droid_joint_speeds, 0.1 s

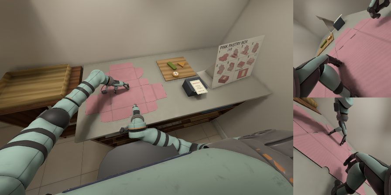R joints 6 6 -54 113 -9 -103 93, 350 -24 819, 24 -4 -97, 96 -16 24, 29, tips 13 10 91, 13 68 91, 5 37 62. L joints 56 20 -45 52 100 -68 -40, 557 42 812, 2 -3 -100, -18 98 -3, 81, tips 12 11 103, 18 -89 104, 4 -89 104. Torso joints 283. Base. Head -14 53. Camera 100 -18 1398, 51 -15 -85, -25 -97 2

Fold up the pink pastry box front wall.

[0.00, 0.00, 0.00, 0.00, 0.00, 0.00, 0.00, 0.64, 0.000, 0.000, 0.000, 0.000, 0.000, 0.000, 0.000, 0.000, 0.000, 0.00, 0.00, 0.00, 0.00, 0.00, 0.00, 0.00, 0.00, 0.000, 0.000, 0.000, 0.000, 0.000, 0.000, 0.000, 0.000, 0.000, 0.000, 0.000, 0.000, 0.00, 0.00, 0.00]
